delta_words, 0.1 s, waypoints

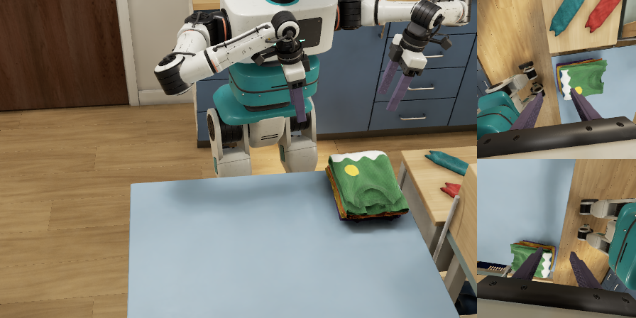R 180 957 1304, 21 98 3, -13 0 99, 70. L 431 948 1347, -20 98 -3, 13 0 -99, 71. Base. Camera 2037, 1 66 75, 100 -2 0

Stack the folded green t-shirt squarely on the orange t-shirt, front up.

R right 0 L right 0 tipaway 0 B442500501
